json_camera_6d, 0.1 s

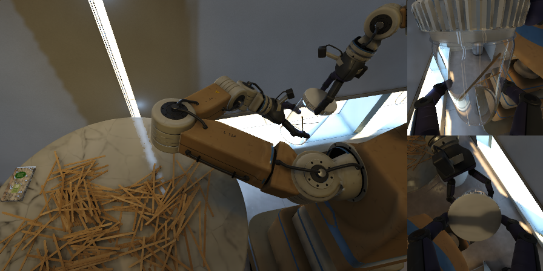R 341 -105 718, -23 62 75, 42 -63 65, 91, tips 0 -55 146, 0 53 147. L 314 -42 796, 87 30 39, 1 78 -62, 85, tips 0 52 146, 0 -50 147. Camera 728, -1 -60 -80
{"right": {"position": [0.341, -0.105, 0.718], "rotation": [-0.875, -0.470, 0.113, 0.424, -0.633, 0.648], "gripper": 0.091, "thumb": [0.000, -0.055, 0.146], "index": [0.000, 0.053, 0.147]}, "left": {"position": [0.314, -0.042, 0.796], "rotation": [0.494, -0.546, -0.677, 0.007, 0.781, -0.625], "gripper": 0.085, "thumb": [0.000, 0.052, 0.146], "index": [0.000, -0.050, 0.147]}}

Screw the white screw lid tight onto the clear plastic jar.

{"right": {"position": [0.341, -0.105, 0.717], "rotation": [-0.589, -0.707, 0.391, 0.773, -0.353, 0.527], "gripper": 0.077, "thumb": [0.000, -0.027, 0.144], "index": [0.000, 0.010, 0.140]}, "left": {"position": [0.314, -0.042, 0.796], "rotation": [0.494, -0.547, -0.676, 0.009, 0.781, -0.625], "gripper": 0.071, "thumb": [0.000, 0.025, 0.143], "index": [0.000, -0.008, 0.139]}}
